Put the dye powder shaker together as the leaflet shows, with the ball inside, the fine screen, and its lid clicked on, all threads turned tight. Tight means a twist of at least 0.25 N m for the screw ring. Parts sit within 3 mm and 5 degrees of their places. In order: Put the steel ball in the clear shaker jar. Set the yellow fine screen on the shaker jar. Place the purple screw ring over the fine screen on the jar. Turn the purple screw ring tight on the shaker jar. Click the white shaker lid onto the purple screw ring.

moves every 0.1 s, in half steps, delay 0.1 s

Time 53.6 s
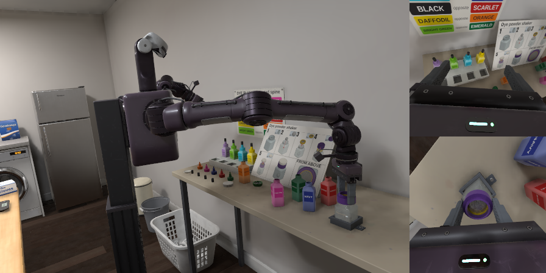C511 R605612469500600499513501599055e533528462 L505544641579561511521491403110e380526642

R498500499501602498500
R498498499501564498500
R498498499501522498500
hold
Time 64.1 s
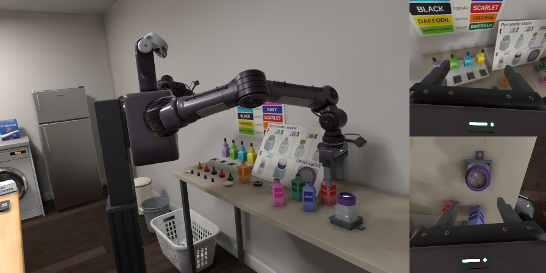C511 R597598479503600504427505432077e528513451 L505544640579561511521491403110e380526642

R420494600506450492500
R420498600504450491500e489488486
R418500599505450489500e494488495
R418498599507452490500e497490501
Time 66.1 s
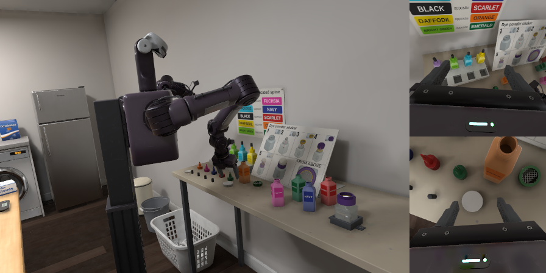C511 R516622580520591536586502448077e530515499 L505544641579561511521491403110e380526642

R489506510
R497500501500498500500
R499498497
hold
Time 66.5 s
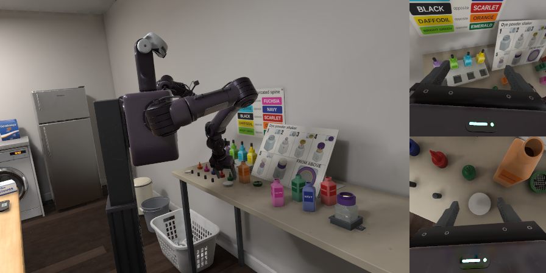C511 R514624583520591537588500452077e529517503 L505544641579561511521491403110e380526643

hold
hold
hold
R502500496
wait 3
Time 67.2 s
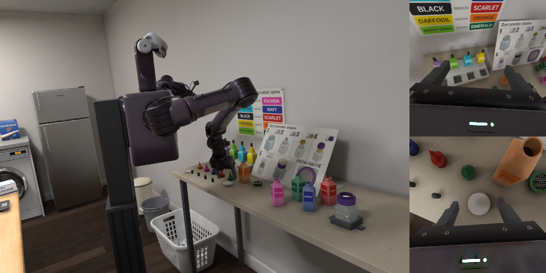C511 R514624583520591537588500452077e529517503 L505544641579561511521491403110e380526642

R499512497
R501524498
R501528498
R501524498
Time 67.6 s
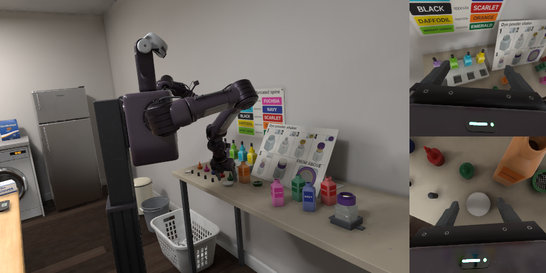C511 R515627583520591537588500452077e529519504 L505544641579561511521491403110e380526643

R501518498
R499512497
R497506497
hold
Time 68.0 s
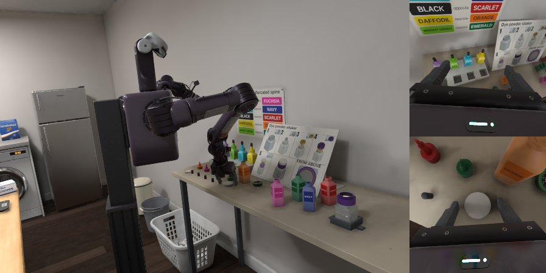C511 R515631583520591537588500452077e529522504 L505544641579561511521491403110e380526643

hold
R501498498500500500460
R501498498500500500460
R499498497501500498460
hold
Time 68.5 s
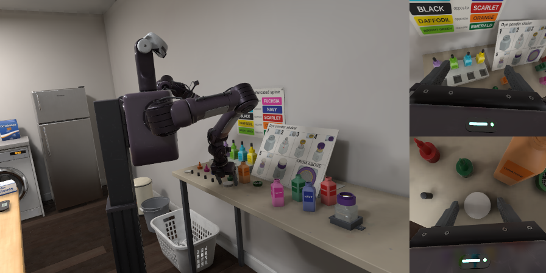C511 R515632583520591537588500452077e529522504 L505544641579561511521491403110e380526642

R498498499500500500460
R498498499500500500460
R499498497502500501490
R499498497502500501490
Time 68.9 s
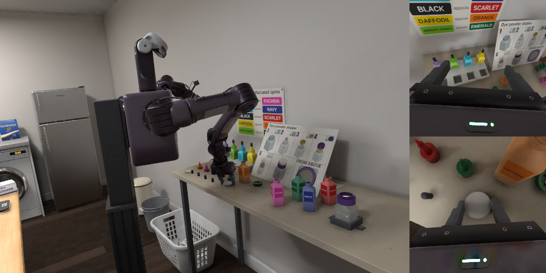C511 R515631583520591537588500452051e529522505 L505544641579561511521491403110e380526642

R499500497500500500490
hold
hold
hold
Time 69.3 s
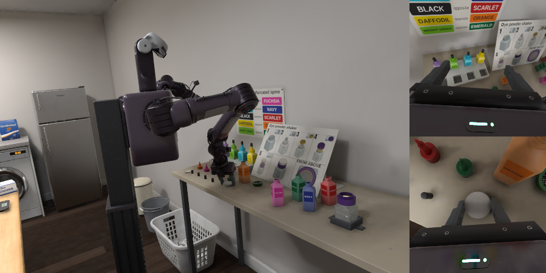C511 R515632583520591537588500452051e529522504 L505544641579561511521491403110e380526643

hold
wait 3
R502472495500502500500
R509446484500506500500
R528434458499514502500e505448456
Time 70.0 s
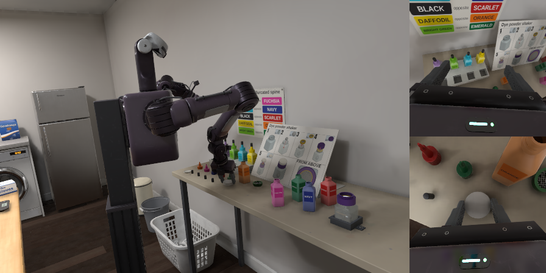C511 R516627582521591537587500451051e530521503 L505544641579561511521491403110e380526642

R547432431498522504500
R560436415497524503500
R566444407497526501500
R566448407497528501500
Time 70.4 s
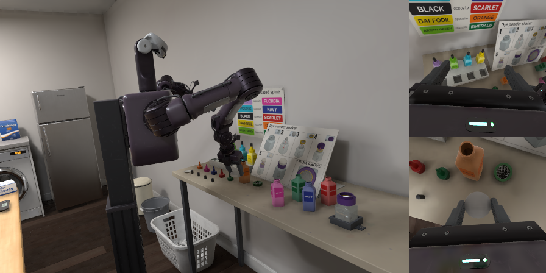C511 R527614567525592532578501438051e531510489 L505544641579561511521491403110e380526643

R566448407497528503500e488466409
R569450406497528503500e482470413
R570454404497528501500e479478411
R570464402497528501500e477490415
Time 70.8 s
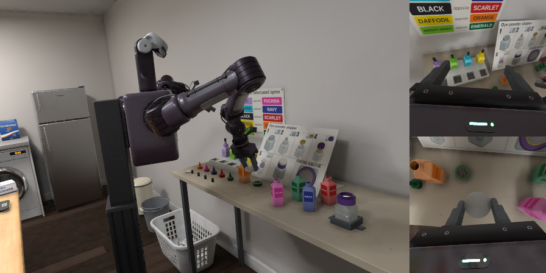C511 R542603547529593524563501422051e529502467 L505544641579561511521490403110e380526642

R571472401498528499500e473494420
R572480399500528500500e474510422
R572484399499528497500e478530422
R573492397499528497500e477536428
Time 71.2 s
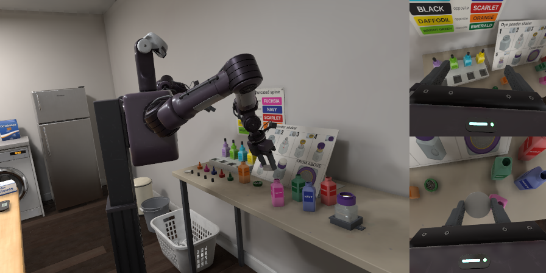C511 R558597525533593517545501411051e523502448 L505544641579561511521491403110e380526642

R574498395499528497500e478542437
R576500396499528497500e477534448
R573500397501528498500e478522461
R572498399499528497500e481526465
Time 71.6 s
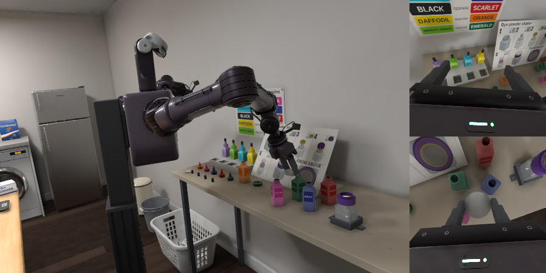C511 R574597502537592510525500403051e517510434 L505544640579561511521491403110e380526642

R571498401500528496500e485528471
R567502405500526496500
R561506413500524496500
R548508434501518498500
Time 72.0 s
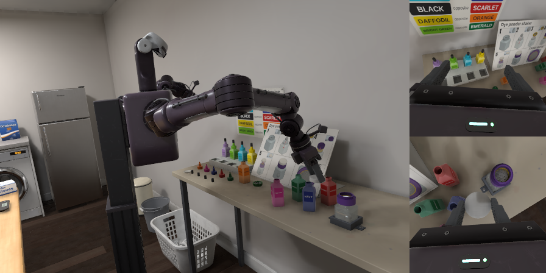C511 R590597481540591502505500400051e513515427 L505544640579561511521491403110e380526642

R533508451501514498500
R522506466499510497500
R514506478499506497500
R508504486501504498500
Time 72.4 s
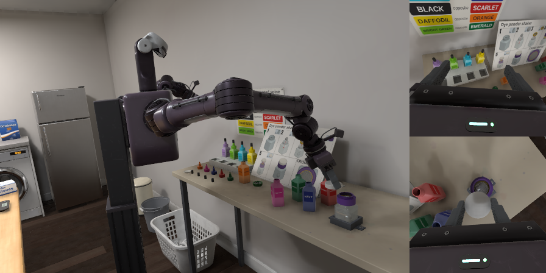C511 R597599471541591498496500400051e513517426 L505544640579561511521491403110e380526642

R505502489501504498500
R503502493
R502500495
hold
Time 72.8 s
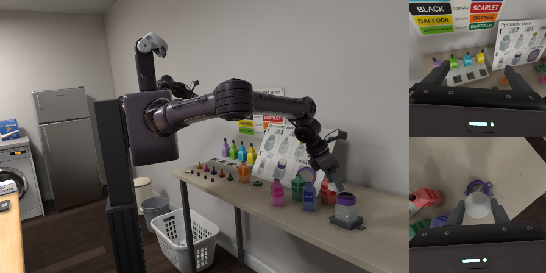C511 R599600469542591497494500400051e513518426 L505544640579561511521491403110e380526642

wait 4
R497498501
hold
hold
hold
R505504498499500493500
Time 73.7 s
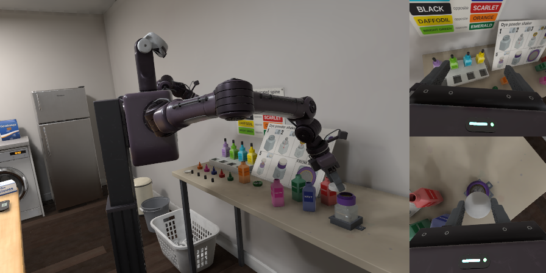C511 R599600469542591497494500400051e513518426 L505544640579561511521491403110e380526642

R514506498498500484500
R516510498499500478500
R514510498499500473500
R512508499500500476500
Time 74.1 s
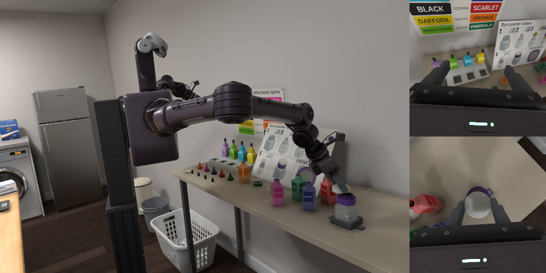C511 R602602469553585496493500400051e512519425 L505544640579561511521491403110e380526642

R509506500499500482500e492518490
R507508499499500488500
R503508497499500493500
R500504500
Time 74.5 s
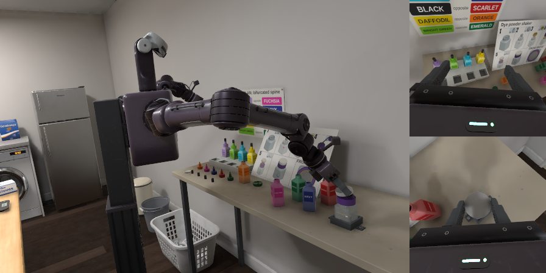C511 R604604469563578496493500400051e510523422 L505544640579561511521491403110e380526642

R500502500
R500502500
R502500501
R503500499
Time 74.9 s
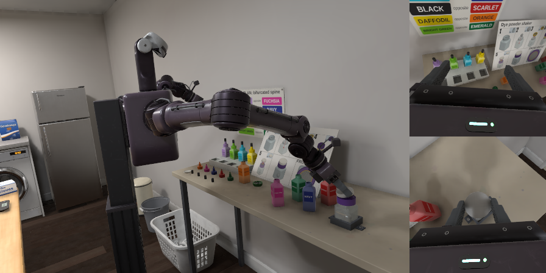C511 R605605469564577496493500400051e510523422 L505544640579561511521491403110e380526642

R503500499501500503500
R501500498502500505500
R500500500500500509500
R500502500501500512500
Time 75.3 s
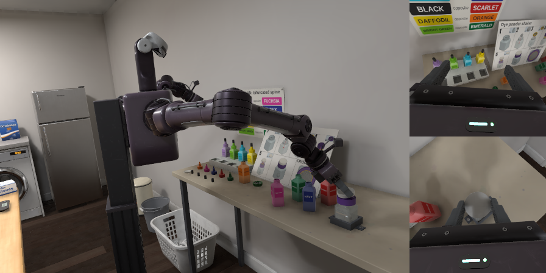C511 R606605468561579496493500400051e511523423 L505544640579561511521491403110e380526642

R500504500502500516500
R498504499501500518500
R497502501500500520500
R498502499500500520500
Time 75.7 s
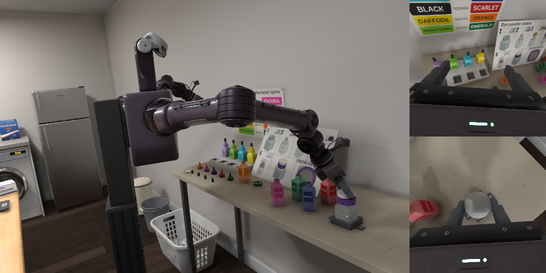C511 R606606469551586497494500400051e514522426 L505544640579561511521491403110e380526642

R498502499502500516500
hold
R498498499501500503500
hold
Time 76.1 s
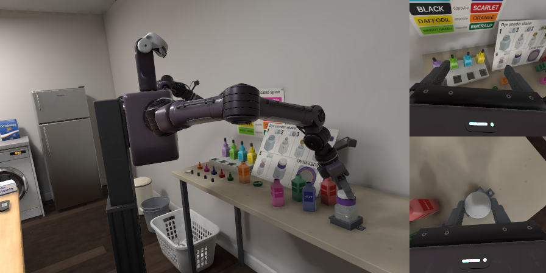C511 R606607469542590497494500400051e517521430 L505544640579561511521491403110e380526642

hold
R498500499
R498502499
R498504499
R498506499
R498510499
R498512499
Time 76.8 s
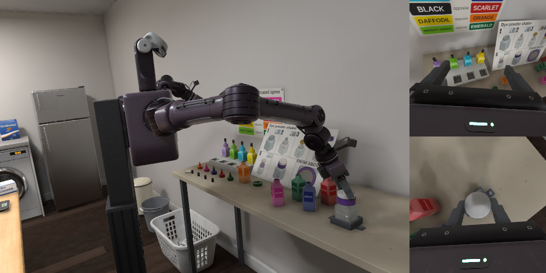C511 R606607469542591497494500400051e518521431 L505544640579561511521491403110e380526642

R498516499
R499518497
R499520497
R499524497
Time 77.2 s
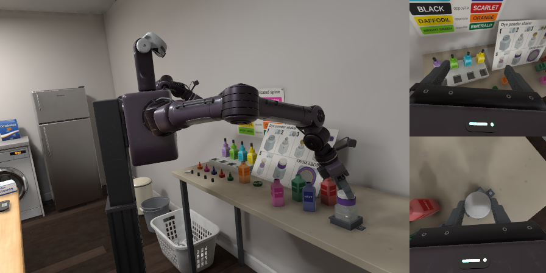C511 R606607469543590497493500400051e518521431 L504544640579560511521491403110e380525642

R499526497
R499528497
R501530498501500503500
R501534498
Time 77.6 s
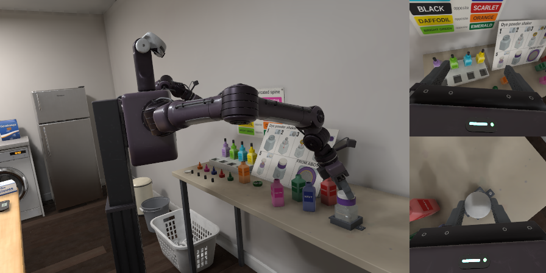C511 R606607469543590497493500400051e518522431 L504544641579560511521491403110e381525643

R501536498
R503504497500500500500
hold
hold
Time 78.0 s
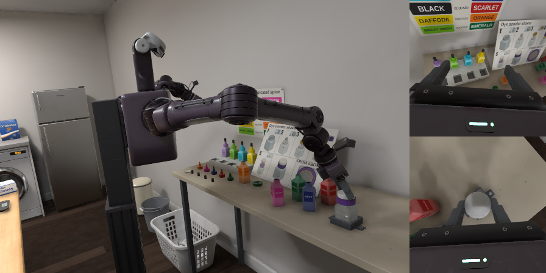C511 R606607469544590497493499400051e518522431 L504544641579560511521491403110e380525643

L496498498
hold
hold
R501506498502500501500
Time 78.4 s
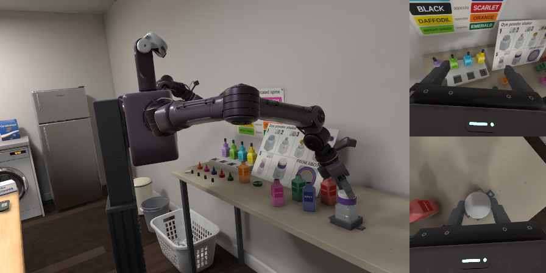C511 R607607469544590496493499400051e518522431 L505544641579561511521491403110e380526642

R498500499500500500500
R498500499
hold
hold
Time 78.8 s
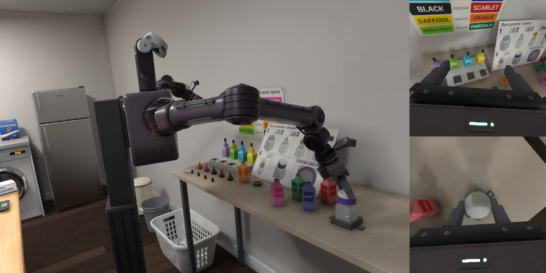C511 R607607469544590496494499400051e518522431 L505544640579561511521491403110e380526642

R498498499
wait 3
R498498499500500500526
hold
hold
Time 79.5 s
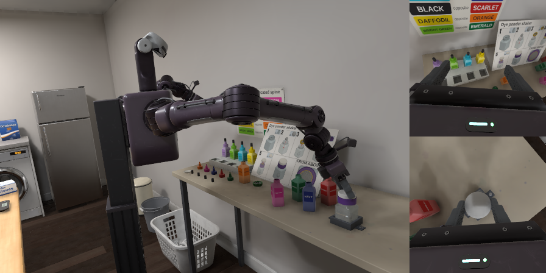C511 R607607469544590496493499400051e518522431 L505544640579561511521491403110e380526642

hold
hold
hold
R496496498
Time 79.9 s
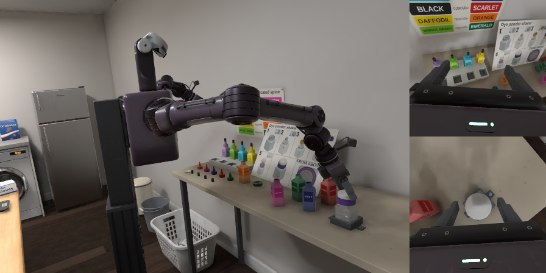C511 R607607469544590496493499400077e518522431 L505544640579561511521491403110e380526642

R494480499
R487460499502500501500
R462442501
R440432501
